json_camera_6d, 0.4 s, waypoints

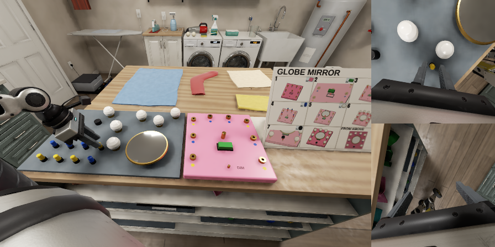R 464 290 180, 15 66 74, 53 58 -62, 110. L -325 62 505, 30 58 75, 46 60 -65, 30. Base. Head 28 43. Camera 1350, 0 -73 -68
{"right": {"position": [0.464, 0.290, 0.180], "rotation": [0.833, -0.485, 0.267, 0.534, 0.577, -0.618], "gripper": 0.110}, "left": {"position": [-0.325, 0.062, 0.505], "rotation": [0.836, -0.543, 0.083, 0.457, 0.603, -0.654], "gripper": 0.030}, "base": [0.000, 0.000, 0.000], "head": [0.489, 0.749]}

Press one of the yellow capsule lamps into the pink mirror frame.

{"right": {"position": [0.464, 0.290, 0.180], "rotation": [0.833, -0.485, 0.267, 0.534, 0.577, -0.618], "gripper": 0.110}, "left": {"position": [-0.325, 0.075, 0.518], "rotation": [0.836, -0.542, 0.083, 0.456, 0.604, -0.654], "gripper": 0.030}, "base": [0.000, 0.000, 0.000], "head": [0.489, 0.749]}
